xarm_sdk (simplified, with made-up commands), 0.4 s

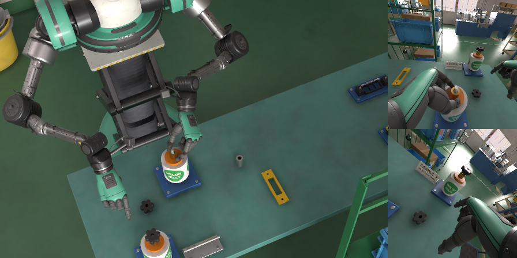R 616 -218 110, 0 0 -100, 100 2 0, 73, tips 15 -13 123, 16 106 123, 6 44 74, -10 40 66, -22 39 60. L 545 -9 150, 17 -65 -74, -97 -26 0, 16, tips 16 -25 124, 16 -69 125, 6 -44 66, -10 -43 57, -22 -42 52. Base. Camera 1584 -263 1813, -54 17 -82, 39 92 -7
right.set_servo_cartesian([616.1, -217.6, 109.9, -179.8, 0.2, 90.9])
right.set_gripper_position(644)
right.move_thumb(15.0, -12.8, 122.7)
right.move_index(15.5, 105.9, 123.5)
right.move_middle(6.3, 43.7, 74.2)
right.move_ring(-10.0, 40.2, 66.0)
right.move_little(-21.7, 39.4, 60.0)
left.set_servo_cartesian([545.1, -8.9, 149.5, 179.9, -41.9, -74.9])
left.set_gripper_position(143)
left.move_thumb(16.0, -25.1, 124.0)
left.move_index(15.7, -68.6, 125.3)
left.move_middle(6.5, -44.0, 65.8)
left.move_ring(-10.1, -43.2, 57.3)
left.move_little(-22.1, -41.6, 52.5)
base.move(0.0, 0.0, 0.0)

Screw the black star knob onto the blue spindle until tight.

right.set_servo_cartesian([616.0, -193.1, 95.5, -179.8, 0.1, 93.5])
right.set_gripper_position(434)
right.move_thumb(15.0, 4.0, 124.5)
right.move_index(14.9, 87.9, 125.2)
right.move_middle(6.2, 43.6, 74.5)
right.move_ring(-10.0, 40.2, 65.9)
right.move_little(-21.2, 38.6, 60.6)
left.set_servo_cartesian([541.3, 3.5, 157.3, 179.9, -42.0, -74.9])
left.set_gripper_position(153)
left.move_thumb(15.0, -24.4, 124.1)
left.move_index(14.7, -69.3, 125.3)
left.move_middle(6.5, -43.6, 72.9)
left.move_ring(-10.1, -40.7, 62.8)
left.move_little(-21.0, -39.2, 58.5)
base.move(-0.1, -0.1, 0.0)
